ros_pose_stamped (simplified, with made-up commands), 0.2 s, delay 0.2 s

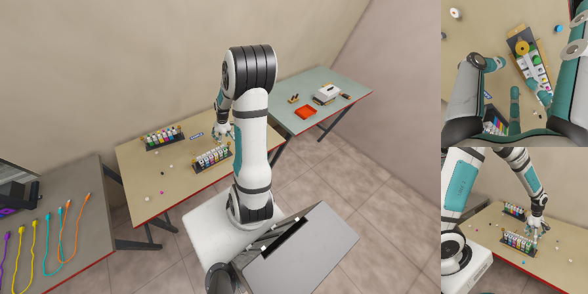R 487 -170 142, 0 0 -100, -13 99 0, 48, tips 0 -37 147, 112 -36 131, 18 24 147, -17 24 146, -110 -36 132. Base. Camera 2 147 861, 49 -31 -82, -53 -85 0
pose: {position: {x: 0.4874, y: -0.1701, z: 0.1423}, orientation: {x: 0.065, y: -0.998, z: 0.000, w: 0.001}}
gripper: {position: 0.0478}
thumb: {thumb_x: 0.0000, thumb_y: -0.0372, thumb_z: 0.1472}
index: {index_x: 0.1115, index_y: -0.0361, index_z: 0.1305}
middle: {middle_x: 0.0176, middle_y: 0.0238, middle_z: 0.1469}
ring: {ring_x: -0.0166, ring_y: 0.0237, ring_z: 0.1462}
little: {little_x: -0.1103, little_y: -0.0359, little_z: 0.1316}
base: {forward: 0.0000, left: 0.0000, turn_left: 0.000}

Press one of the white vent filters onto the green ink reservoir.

pose: {position: {x: 0.5805, y: -0.1850, z: 0.1193}, orientation: {x: -0.093, y: -0.996, z: -0.002, w: -0.001}}
gripper: {position: 0.0432}
thumb: {thumb_x: 0.0000, thumb_y: -0.0297, thumb_z: 0.1472}
index: {index_x: 0.1125, index_y: -0.0371, index_z: 0.1295}
middle: {middle_x: 0.0176, middle_y: 0.0240, middle_z: 0.1469}
ring: {ring_x: -0.0169, ring_y: 0.0239, ring_z: 0.1463}
little: {little_x: -0.1130, little_y: -0.0369, little_z: 0.1289}
base: {forward: 0.0001, left: 0.0001, turn_left: 0.000}
